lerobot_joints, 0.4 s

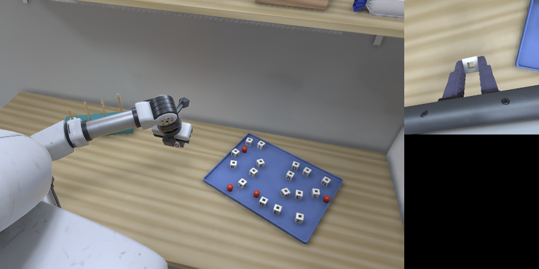R joints -63 94 80 114 102 84 -58, 771 50 129, 41 4 -91, 10 -100 0, 21. Torso joints 570. Base. Camera 91 -289 867, 69 26 -68, 36 -93 2
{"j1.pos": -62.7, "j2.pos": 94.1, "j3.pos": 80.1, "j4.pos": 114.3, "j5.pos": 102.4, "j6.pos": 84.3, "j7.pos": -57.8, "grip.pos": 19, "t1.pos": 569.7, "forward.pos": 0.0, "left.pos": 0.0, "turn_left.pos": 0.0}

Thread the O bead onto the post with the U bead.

{"j1.pos": -71.4, "j2.pos": 94.1, "j3.pos": 78.9, "j4.pos": 108.4, "j5.pos": 100.8, "j6.pos": 83.6, "j7.pos": -49.0, "grip.pos": 0, "t1.pos": 569.8, "forward.pos": 0.0, "left.pos": 0.0, "turn_left.pos": 0.0}
